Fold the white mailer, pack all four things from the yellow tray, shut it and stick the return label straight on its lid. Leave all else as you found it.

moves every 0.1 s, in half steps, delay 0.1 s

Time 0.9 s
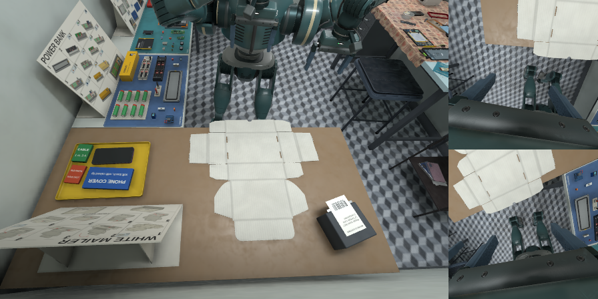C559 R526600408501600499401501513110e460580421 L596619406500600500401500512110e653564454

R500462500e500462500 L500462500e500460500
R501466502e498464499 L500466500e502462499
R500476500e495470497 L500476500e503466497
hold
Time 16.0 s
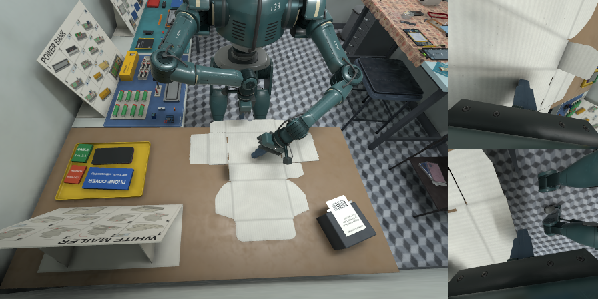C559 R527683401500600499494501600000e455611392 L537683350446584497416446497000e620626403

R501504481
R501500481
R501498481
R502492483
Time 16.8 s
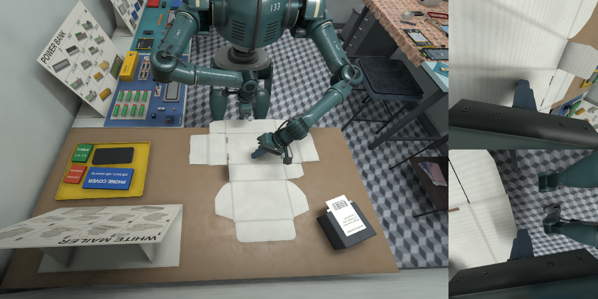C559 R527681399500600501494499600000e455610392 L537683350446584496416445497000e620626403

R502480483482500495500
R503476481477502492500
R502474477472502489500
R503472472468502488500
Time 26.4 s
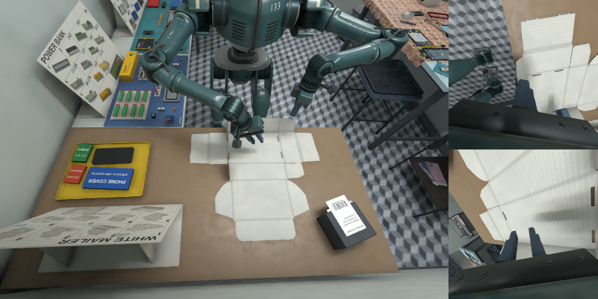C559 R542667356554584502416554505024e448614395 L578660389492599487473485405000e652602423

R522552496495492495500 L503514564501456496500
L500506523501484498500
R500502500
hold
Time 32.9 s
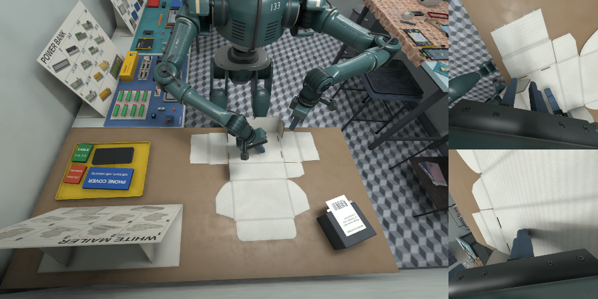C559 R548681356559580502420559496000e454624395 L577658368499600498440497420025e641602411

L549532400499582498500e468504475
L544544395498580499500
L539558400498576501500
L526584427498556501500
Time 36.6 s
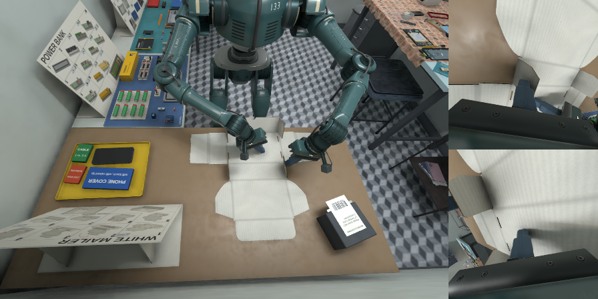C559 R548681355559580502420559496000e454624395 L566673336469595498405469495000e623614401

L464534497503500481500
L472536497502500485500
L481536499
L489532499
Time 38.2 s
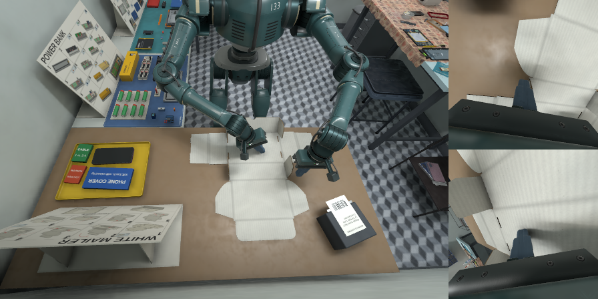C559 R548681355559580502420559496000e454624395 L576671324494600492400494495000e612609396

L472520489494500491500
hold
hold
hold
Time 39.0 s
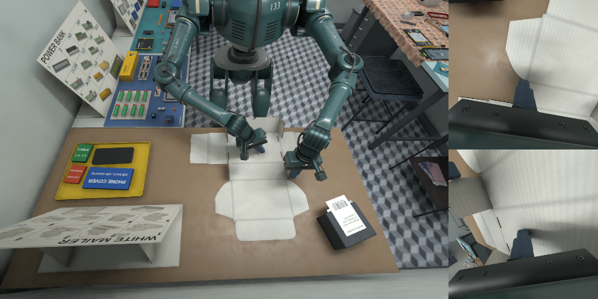C559 R548681355559580502420560496000e454624395 L571673324500599488400500495000e608609395

L499482519
L501480525
L498480532498500501500
L498482540496500499500
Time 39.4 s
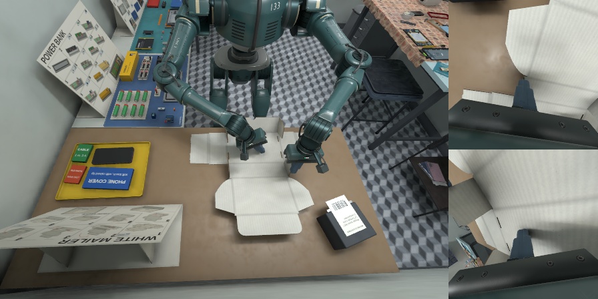C559 R548681355560580502420560496000e454624395 L571668328500599486400499495000e613607396

L500484548493500498500e551480519
L499490550491500498500e546480518
L498496552489500499500
L498502554490500501500
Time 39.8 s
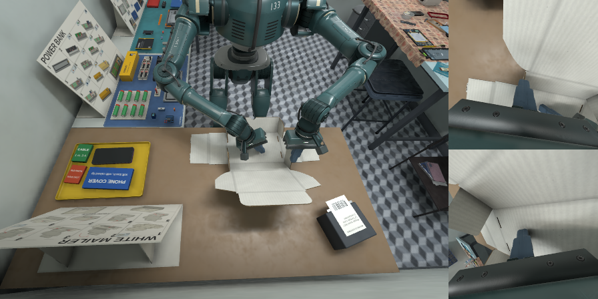C559 R548681355560580502420560496000e454624395 L570663337501597476400500495000e623602400

L500512552490500501500
L499518548489500499500
L499526544491500498500
L501530535494500500500
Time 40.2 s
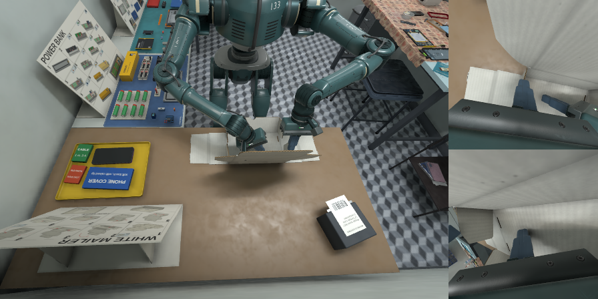C559 R548681355560580502420560496000e455624395 L570663347501594466400500495000e632601405

L501530527496500499500
L502526514498500499500
L503522503
L503518497
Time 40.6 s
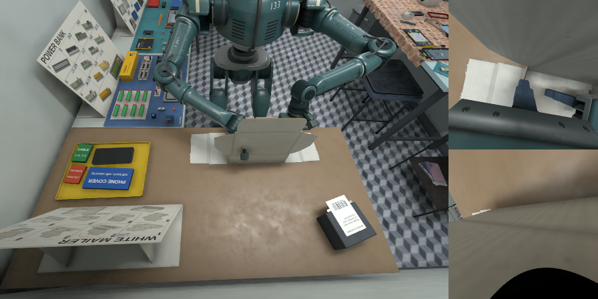C559 R548681355560580502420560495000e455624395 L569666353501593462400500495000e635603407

L503516495
hold
hold
R493482506502500506536
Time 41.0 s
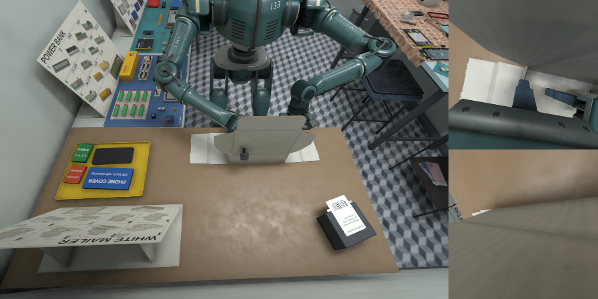C559 R548681355560580502420560496000e455624395 L569666353501593462400500495000e635603407

R482440511501500510500 L502514493500500500500
R464414512490502515500 L503514495
R445414513477502523500
R429428513467504530500
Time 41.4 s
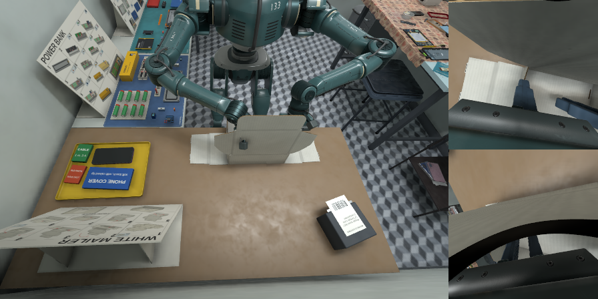C559 R542668358552585497415552493023e450616395 L569666352501593462400499495000e635603407

R416440512462506535500
R402458512460510544500
R395480510462516550500
R406516505467518546500
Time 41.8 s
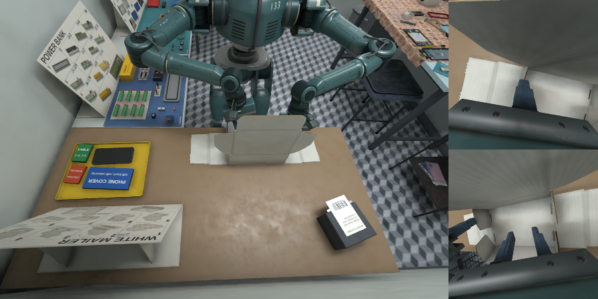C559 R523657361525592469403523488036e439600398 L569666352501592462400499495000e635603407

R426552502475514536500e500498500
R460582496487508520500
R488592493
R500576494501500502500
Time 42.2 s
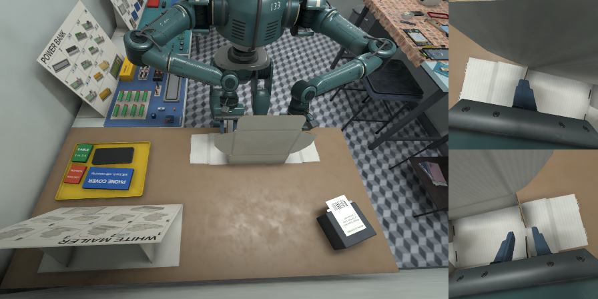C559 R510669361503589454400500495036e437599398 L569666352501592462400499495000e635603407

R500550492498500501500
R502528483496500501500
R503518472496500499500
R502514468496500499500
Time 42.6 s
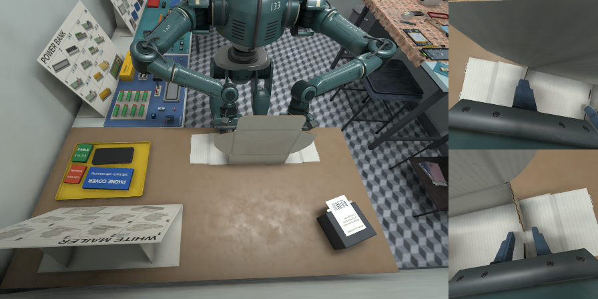C559 R511678358502588452400500495036e440606397 L569666352501592462400499495000e635603407

R500514469
R501514473498498501500
R501512479
R499514490
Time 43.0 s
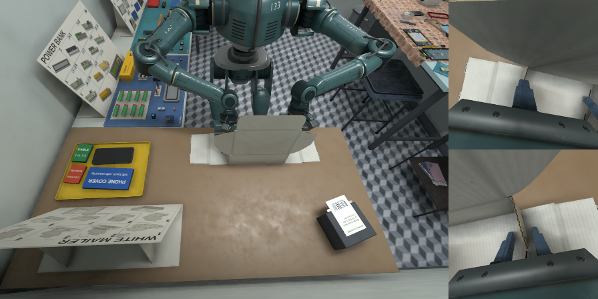C559 R511680352502587451400500495036e441607397 L569666352501592462400499495000e635603407

R499518498
R501518502
hold
hold
R499516504500500500464
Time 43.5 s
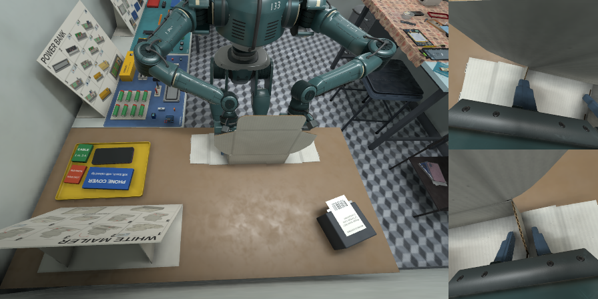C559 R511681351503587450400500495036e442608396 L569666352501592462400499495000e635603407

hold
hold
hold
hold
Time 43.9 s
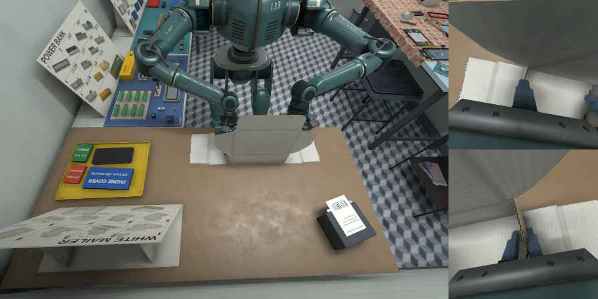C559 R511681351503587450400500495013e442608397 L569666352501592462400499496000e635603407

hold
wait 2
L498514499
L491514498
L485506498
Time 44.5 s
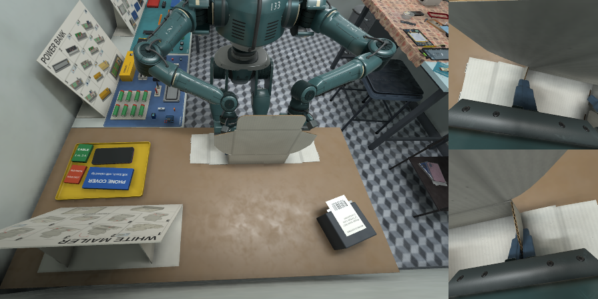C559 R511681351503587451400500495002e442608397 L569666352501592462400500495000e635603407

L484494500
L504476507504500501500
L542454516511500501500
L577460523519500501500
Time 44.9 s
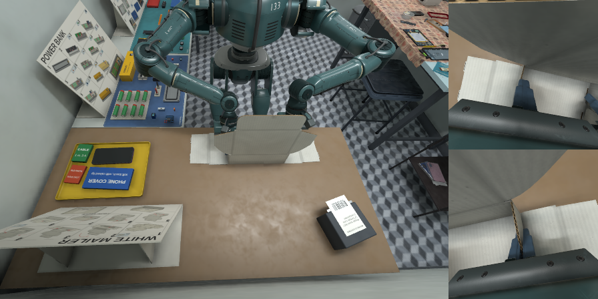C559 R511681351503587451400500495002e442608397 L568664353502593463400500495000e634602406

L600488527527500501500
L611510528532500502500
L616516529532500502500
L607526527529502500500
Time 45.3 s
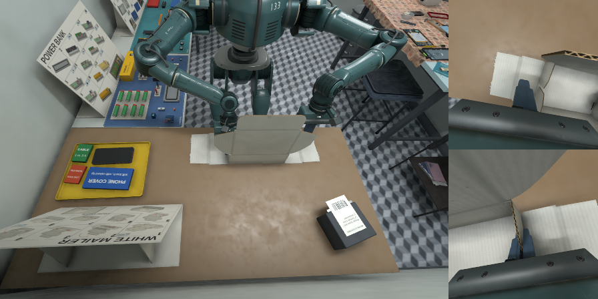C559 R511681351503587451400500495002e442608397 L588660359501598481400500495000e646599417

L595548522525500501500
L576574514518500499500
L552596507e508528512
L527584501502500499500e501524504
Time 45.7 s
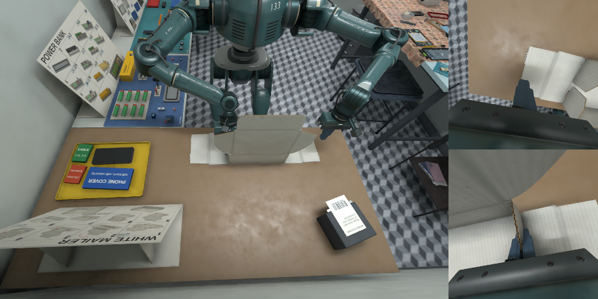C559 R511681351503587451400500495002e442608397 L609670364499600499400499496000e653603425

L510544499e501510502
L501510498
hold
hold
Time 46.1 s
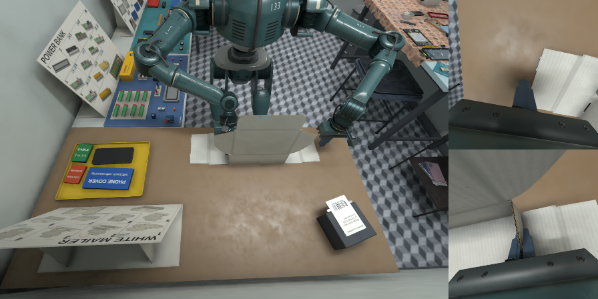C559 R511681351503587451400500495002e442608397 L612680365500600500400500496000e653606425

hold
hold
hold
L498498499
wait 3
L495514497
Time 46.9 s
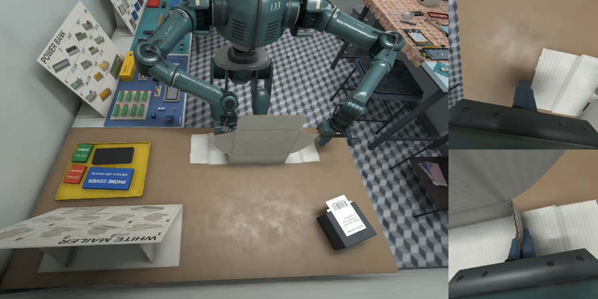C559 R511681351503587451400500495002e442608397 L612680365500600500400500496000e653606425

L491524496
L491526496
L493518498
L489510499
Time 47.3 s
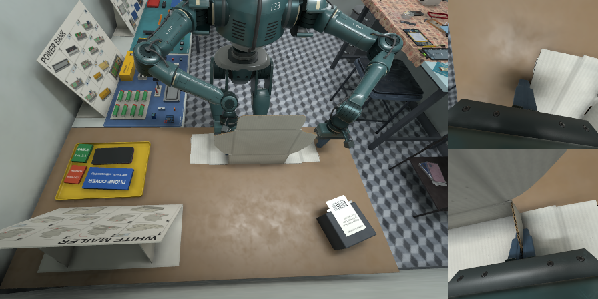C559 R511681351503587451400500495002e442608397 L610684364500600500400500496000e652607423

L481508499
L481498499500502506500
L487486499501502510500
L487478499500500516500
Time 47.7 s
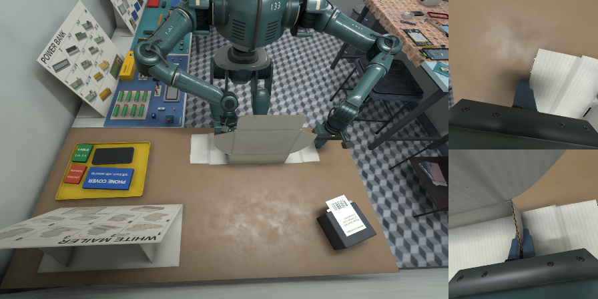C559 R511681351503587451400500495002e442608397 L609684364500600500400500496000e651607423

L487476497499500519500
L483474498499500521500
L481472497498500521500
L472470497498502523500
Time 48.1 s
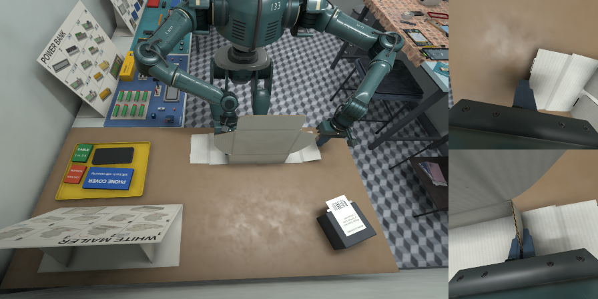C559 R511681351503587451400500495002e442608397 L608679364489599500401489495000e654607426

L468470496499502527500
L460476496498500532500
L456484497498500532500
L468496498499500521500
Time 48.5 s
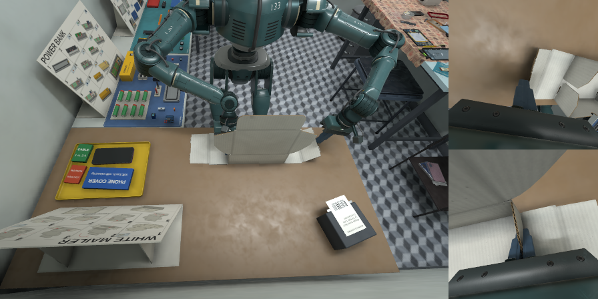C559 R511681351502587451400500496002e442608397 L604672364471596498404471496000e656607429

hold
hold
hold
L487502499496500507540
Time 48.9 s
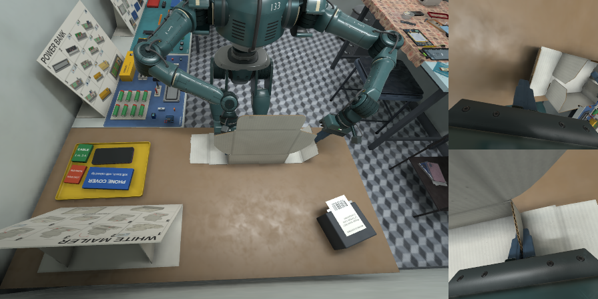C559 R511681351502587451400500496002e442608397 L600672364462593498407462496000e656608430

L479502499493498514540
L475496499490496515540
L475486499489494511540
L475482499487492514540
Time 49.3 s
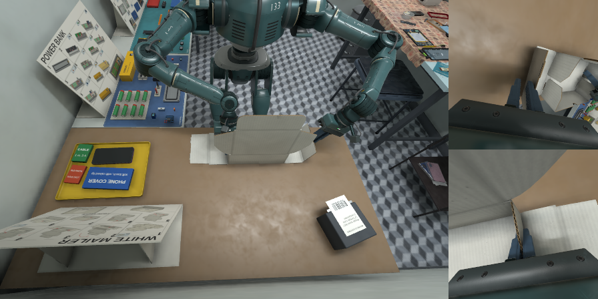C559 R511681351502587451400500496002e442608397 L596671364455589493411455497017e657609432

L472480497488492518534
L468484496489494520500
L462490496492494523500
L458496497493494527500
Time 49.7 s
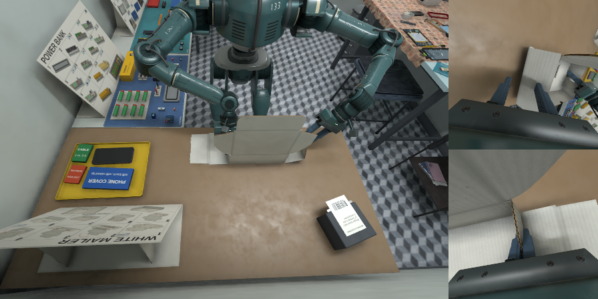C559 R511681351502587451400500496002e442607397 L590668363446582483417445497053e659609436

L458502497491494529500
L464508497493496529500
L468510498496496524500
L460502496e492506486
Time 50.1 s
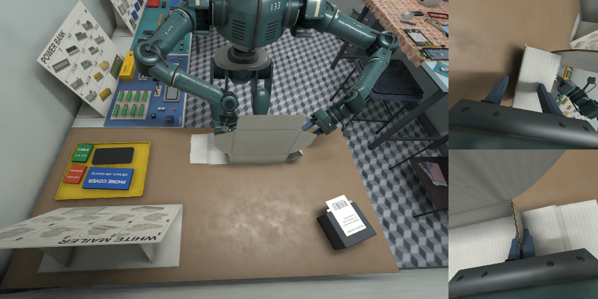C559 R511681351502587451400500496002e442608397 L582667363431568476430428497060e660613438

L448492498501500498500e488490470
L448490498503504474500
R501516502 L456498499506504453500
L461502500505502441500
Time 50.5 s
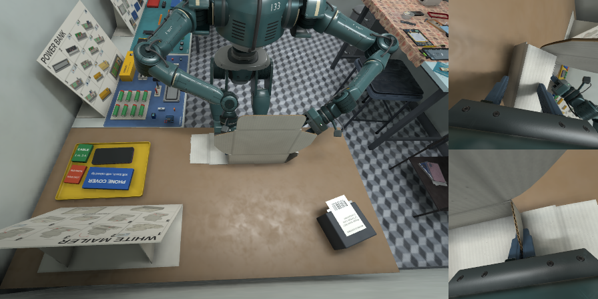C559 R511681351502587451400500496002e442608397 L572666363432570476429430497060e657612432

L465508499503502435500
L470512496503500433500
L476516494499498436500
L488524493489496445500
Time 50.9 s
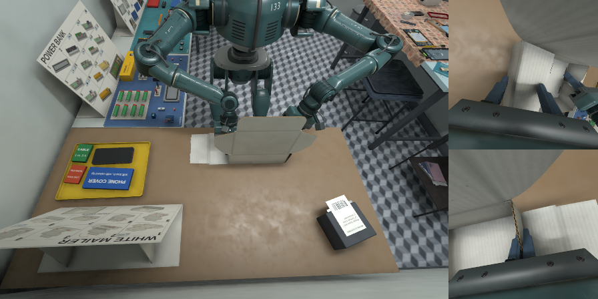C559 R511681351502587451400500496002e442608397 L565667362470593478405469497060e644603414

L502532491478496456500
L513540488472498474500
L521542484470498489500
L526542482470498498500
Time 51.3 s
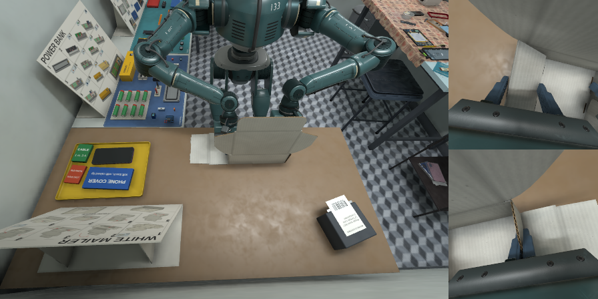C559 R511681351503587451400500495002e442608397 L564672361501593464400499496060e632601405

L525536485473500499500
L516524489483500498500
hold
hold
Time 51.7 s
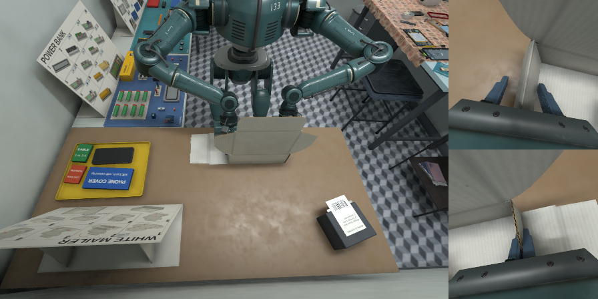C559 R511681351503587451400500495002e442608397 L567678358501585447400499496061e635606407

L505504496502500499460
L505504496502500499460
L507504496499498498460
L509504495498498499460
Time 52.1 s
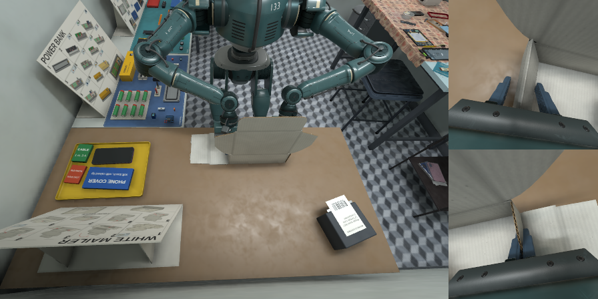C559 R511681351503587451400500495002e442608396 L567679358500585448400499497047e635606407

L509502495497498497462
L511502495499496496500
hold
L499502496
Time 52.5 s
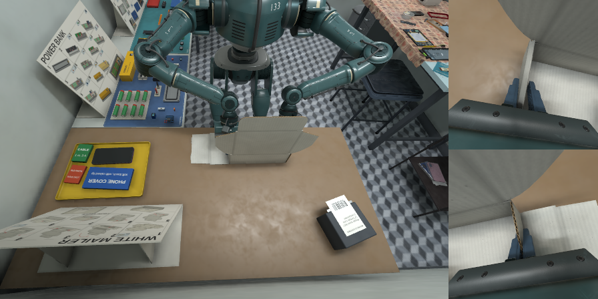C559 R511681351503587451400501494002e442608396 L568679358502585448400500495015e635606407

hold
hold
L493512498499500502497
L493522498
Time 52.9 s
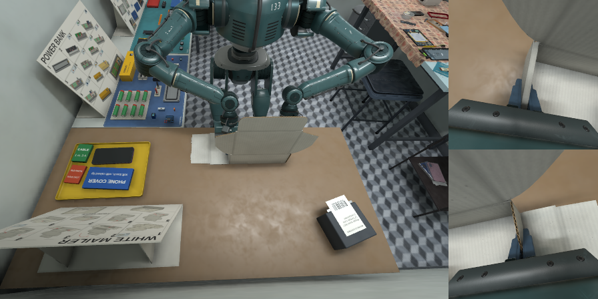C559 R511681351503587451400500495002e442608396 L569679358503585448400501495009e635606407

L493532498
L493538498501500502507
L493546498
L493548498502502501507
